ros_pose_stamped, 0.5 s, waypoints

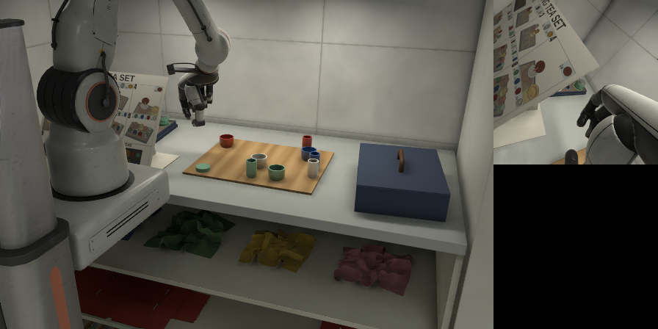R 582 59 121, 4 3 -100, 67 74 5, 29, tips 23 32 156, 23 102 157, 9 62 105, -14 57 94, -30 55 84. Base. Camera -620 -633 580, 84 36 -40, 39 -92 0
pose: {position: {x: 0.5822, y: 0.0592, z: 0.1206}, orientation: {x: 0.360, y: 0.933, z: 0.022, w: 0.014}}
gripper: {position: 0.0287}
thumb: {thumb_x: 0.0232, thumb_y: 0.0317, thumb_z: 0.1556}
index: {index_x: 0.0232, index_y: 0.1018, index_z: 0.1571}
middle: {middle_x: 0.0092, middle_y: 0.0615, middle_z: 0.1050}
ring: {ring_x: -0.0139, ring_y: 0.0567, ring_z: 0.0936}
little: {little_x: -0.0303, little_y: 0.0554, little_z: 0.0845}
base: {forward: 0.0000, left: 0.0000, turn_left: 0.000}

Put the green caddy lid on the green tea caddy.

pose: {position: {x: 0.5128, y: -0.0106, z: 0.0573}, orientation: {x: 0.344, y: 0.939, z: 0.014, w: 0.007}}
thumb: {thumb_x: 0.0233, thumb_y: 0.0318, thumb_z: 0.1557}
index: {index_x: 0.0235, index_y: 0.1022, index_z: 0.1574}
middle: {middle_x: 0.0089, middle_y: 0.0619, middle_z: 0.1061}
ring: {ring_x: -0.0141, ring_y: 0.0569, ring_z: 0.0939}
little: {little_x: -0.0301, little_y: 0.0555, little_z: 0.0843}
base: {forward: -0.0002, left: 0.0002, turn_left: 0.000}
